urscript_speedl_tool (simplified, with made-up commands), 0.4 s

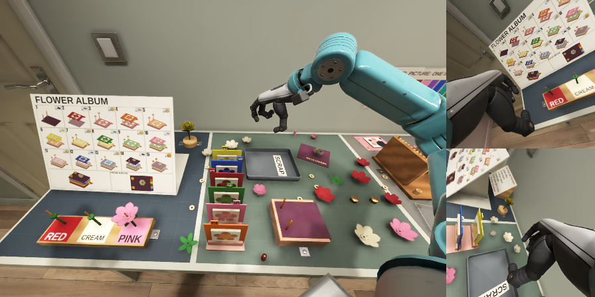R 128 272 404, 0 100 0, -63 0 78, 38, tips 15 11 114, 15 83 115, 6 44 74. L -460 271 116, 0 100 0, 23 0 -97, 27, tips 16 -18 107, 16 -76 107, 6 -43 74. Base. Head -26 42. Camera 454, 0 67 74, 100 0 0

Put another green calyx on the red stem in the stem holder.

right: speedl(in_tool([0.000, 0.000, 0.000, 0.00, 0.00, 0.00]), a=5)
right: rq_move(155)
right: set_thumb([0.000, 0.000, 0.000])
right: set_index([0.000, 0.000, 0.000])
right: set_middle([0.000, 0.000, 0.000])
left: speedl(in_tool([0.000, 0.000, 0.000, 0.00, 0.00, 0.00]), a=5)
left: rq_move(181)
left: set_thumb([0.000, 0.000, 0.000])
left: set_index([0.000, 0.000, 0.000])
left: set_middle([0.000, 0.000, 0.000])
set_base([-0.015, -0.041, -0.040])
set_head([0.00, 0.00])
